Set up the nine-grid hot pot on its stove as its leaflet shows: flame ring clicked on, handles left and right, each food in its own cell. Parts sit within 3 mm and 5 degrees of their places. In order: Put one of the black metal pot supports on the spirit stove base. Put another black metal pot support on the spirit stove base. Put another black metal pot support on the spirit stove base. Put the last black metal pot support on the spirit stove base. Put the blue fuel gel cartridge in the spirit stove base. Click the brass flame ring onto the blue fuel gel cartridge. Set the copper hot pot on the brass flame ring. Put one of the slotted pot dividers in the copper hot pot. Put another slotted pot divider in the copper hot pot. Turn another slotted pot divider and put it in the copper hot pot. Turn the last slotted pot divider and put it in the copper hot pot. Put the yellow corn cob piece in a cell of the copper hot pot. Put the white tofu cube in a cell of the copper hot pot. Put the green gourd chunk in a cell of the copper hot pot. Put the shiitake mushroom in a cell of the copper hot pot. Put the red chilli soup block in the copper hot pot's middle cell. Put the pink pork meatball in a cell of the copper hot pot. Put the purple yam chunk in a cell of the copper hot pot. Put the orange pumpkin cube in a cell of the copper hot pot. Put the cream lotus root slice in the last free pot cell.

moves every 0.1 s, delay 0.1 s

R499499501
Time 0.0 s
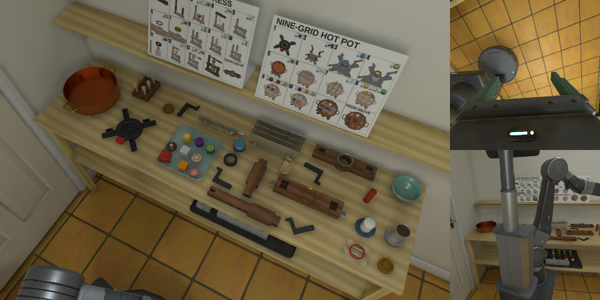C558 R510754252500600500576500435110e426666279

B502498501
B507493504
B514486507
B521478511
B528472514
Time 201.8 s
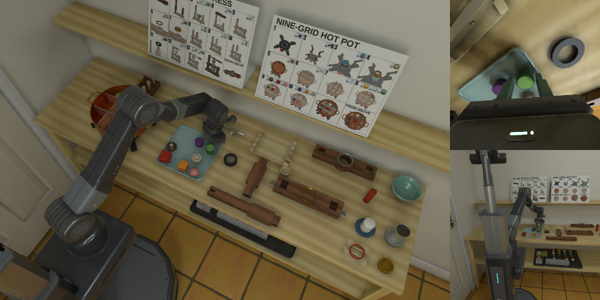C558 R489826460489599492556500417040e436709423

R499499499500500500495
hold
R499499499500500500495
hold
R499499500500500500505
R499498500
R498489499
R497479499500501500500
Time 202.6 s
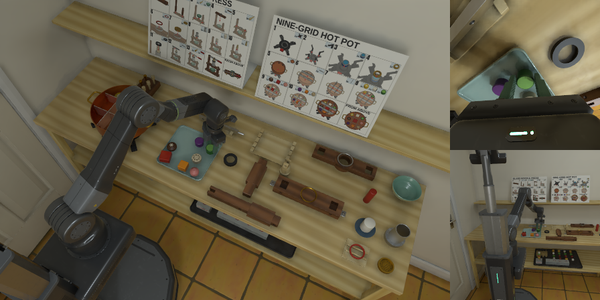C558 R489825460488599492556500417039e436708422

R489472500500503500500
R478470503500504500500
R468467514500505500500
R461465524500505500500
R456465530500504500500
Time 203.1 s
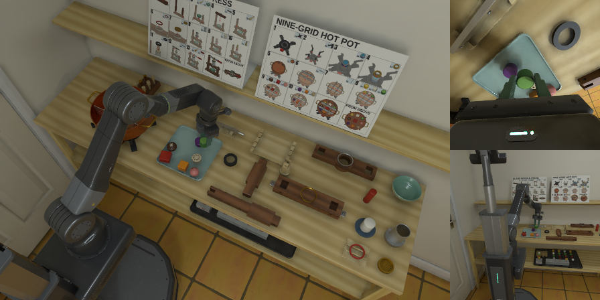C558 R478810464488599493551500414039e425697419

R452466531500503500500
R450467530500503500500
R449468529501504501500
R447469527501504501500
R446471526500504500500
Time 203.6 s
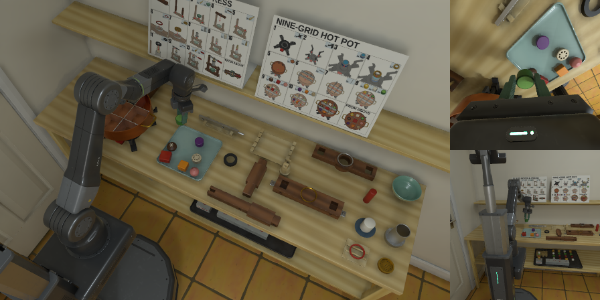C558 R452792480488599494544500410039e407689419

R444474526500505500500
R444477526500506501500
R448485524500506501500
R454494520500506500500
R469505513501504500500
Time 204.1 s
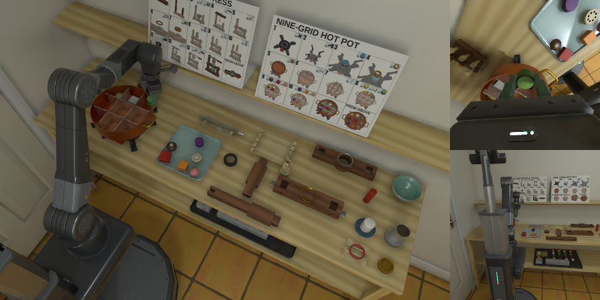C558 R423781494487599495535499406039e393686420

R483511507501502501500
R494509502500501501500
hold
hold
hold
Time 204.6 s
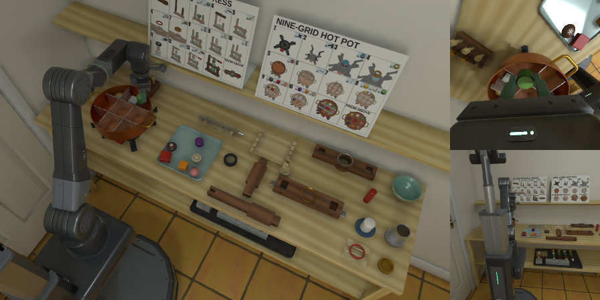C558 R416785497487599495532500405039e391687422

hold
hold
hold
R501499498
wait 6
R501500499
R502502498
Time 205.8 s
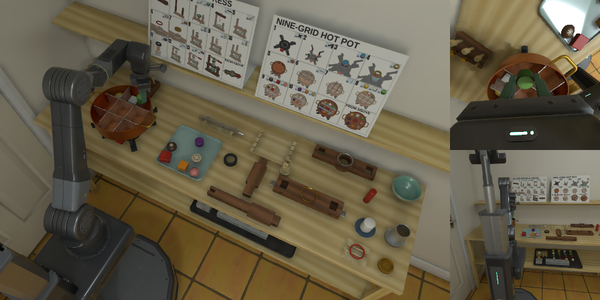C558 R417785497487599495532500405039e392687422

R501510498
R500519499
R500525499
R500526499
R500522499
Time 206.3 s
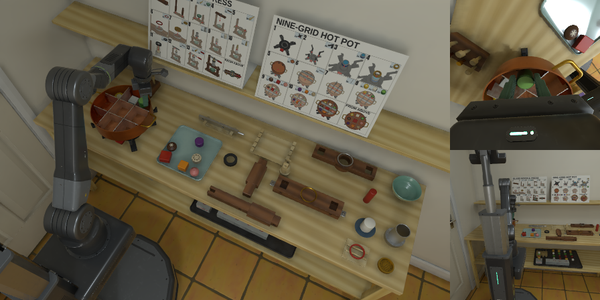C558 R417794497487599495532500405039e393690426

R500518499
R500514499
R500510499501500500510
R500505499500500500503
hold
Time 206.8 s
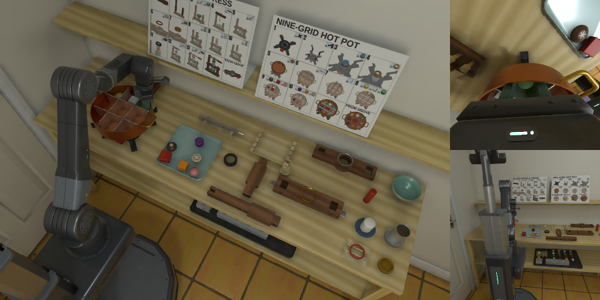C558 R417802497487599496532500405039e393692429

R500501499
hold
hold
hold
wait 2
R500486499
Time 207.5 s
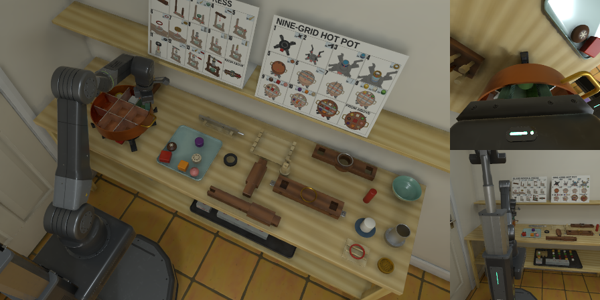C558 R417803497487599495532500405042e393693429

R500473499
R500465498501499500500
R501462498501497500509
R506457493501490500500
R512457484501481500500
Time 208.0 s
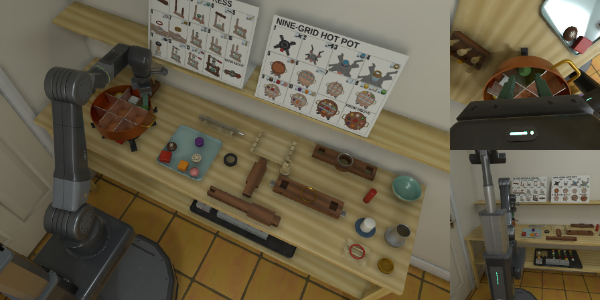C558 R418784496487599496539501408042e392686421

R523472470502470499500
R532490459503460499500
R532500458503455499500
R528504463503454499500
R523512469503454499500
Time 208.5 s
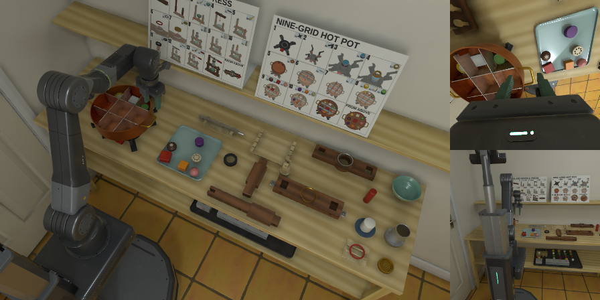C558 R433778477493600494590504456051e395678409

R521521474503454499500
R517529479503454499500
R514535483504454499500
R512544485504454499500
R510550486504456498500
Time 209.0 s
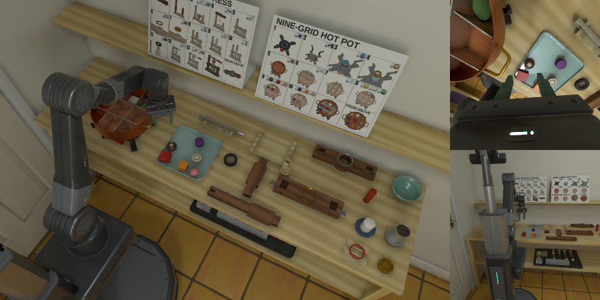C558 R442795467498600497592503540051e400680409

R507552490503464498500
R505549493502474499500
R503539496501484500500
R501526497501492500500
R499512498501497499500
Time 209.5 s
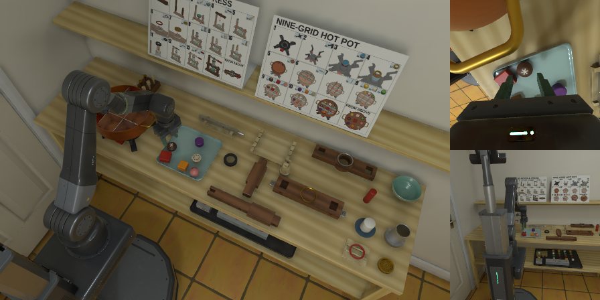C558 R445819463500600500566500575051e406688419

R499503499
hold
hold
hold
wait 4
R500486499
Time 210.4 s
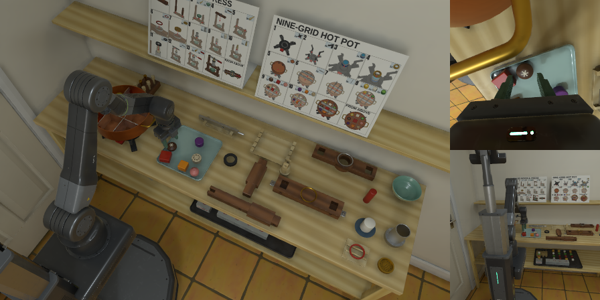C558 R445820463500600500566500575051e406688420

R500477499
R499493499
R499519500
R500531500
R500529499500500500497
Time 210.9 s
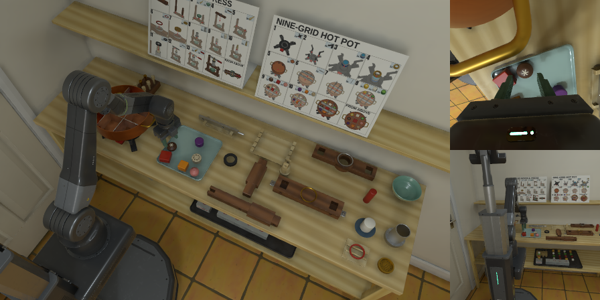C558 R445822464500600500566500575051e407690421

R499523499
R499518499
R499510499
R500503499500500500497
hold
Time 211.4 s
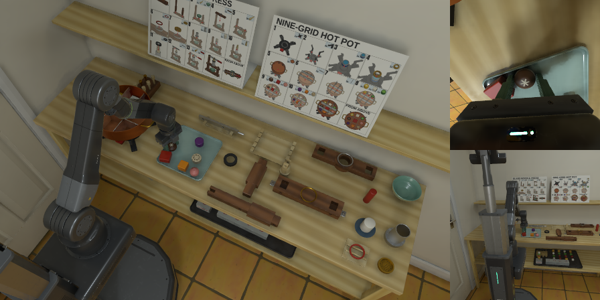C558 R444830463500600500566500575045e409694425

R500499499500500500497
hold
hold
R499490500500500500497
R500481500
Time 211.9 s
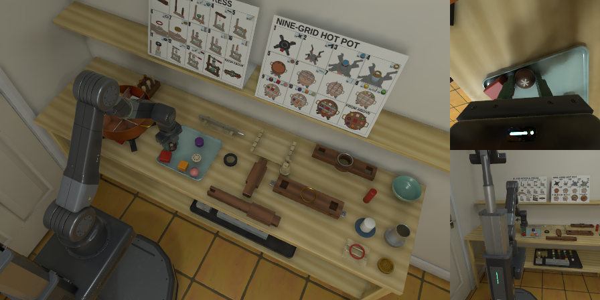C558 R445829463500600500566500575042e409693425

R504474501501500500500
R508471503501502499500
R507461505500505500500
R502451507500508500500
R493445513500510500500
